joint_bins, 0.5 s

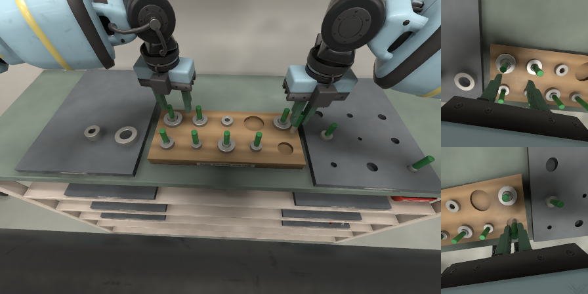R joints 115 38 -80 106 91 -99 64, 490 -164 116, 1 0 -100, 6 -100 0, 14. L joints 124 31 -93 96 -86 89 -121, 529 131 105, 4 0 -100, -11 -99 -1, 52. Torso joints 405. Base. Head 3 56. Camera 185 3 438, 56 2 -83, 4 -100 0

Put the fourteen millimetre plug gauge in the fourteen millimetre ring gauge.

135 74 122 80 124 132 114 0 132 192 122 164 119 123 129 121 127 128 128 128 128 128
